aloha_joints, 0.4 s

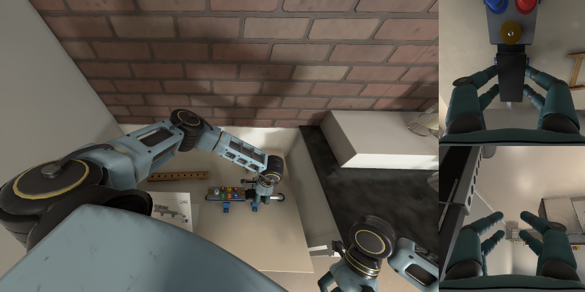R joints 58 66 -94 127 88 -100 136, 191 -269 1063, -61 -20 -76, 31 -95 0, 26, tips 18 -21 131, 19 21 131, -19 20 131, -19 -21 131. L joints 67 13 -106 81 -110 68 104, 413 13 950, -1 1 -100, 88 47 -1, 34, tips 18 24 130, 19 -26 131, -19 -26 130, -19 25 130. Torso joints 924. Base. Camera 118 36 1616, 52 31 -80, 50 -86 0
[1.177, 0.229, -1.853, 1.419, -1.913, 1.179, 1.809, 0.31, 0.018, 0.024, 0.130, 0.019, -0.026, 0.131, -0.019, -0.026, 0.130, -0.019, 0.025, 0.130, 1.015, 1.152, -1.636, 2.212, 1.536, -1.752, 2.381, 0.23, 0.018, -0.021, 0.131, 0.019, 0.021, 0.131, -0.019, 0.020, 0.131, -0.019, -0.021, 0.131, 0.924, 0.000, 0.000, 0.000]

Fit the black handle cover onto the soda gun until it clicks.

[1.161, 0.206, -1.874, 1.366, -1.909, 1.148, 1.791, 0.18, 0.018, -0.009, 0.113, 0.019, 0.023, 0.099, -0.019, 0.022, 0.099, -0.020, -0.023, 0.100, 1.015, 1.146, -1.635, 2.201, 1.538, -1.753, 2.376, 0.23, 0.018, -0.021, 0.131, 0.019, 0.022, 0.131, -0.019, 0.020, 0.131, -0.019, -0.021, 0.131, 0.924, 0.000, 0.000, 0.000]
